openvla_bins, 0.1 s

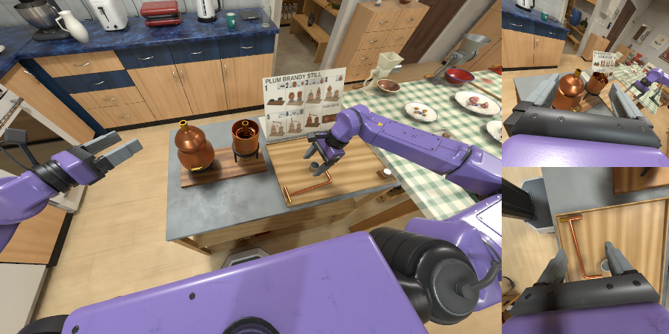R 233 -9 634, -27 57 77, -27 -82 51, 70. L -318 -64 419, 52 -60 61, 85 27 -46, 94. Base. Camera 1449, 0 -54 -84

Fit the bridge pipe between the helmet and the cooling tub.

143 135 134 128 127 127 191 128 128 128 128 128 128 255 128 128 128
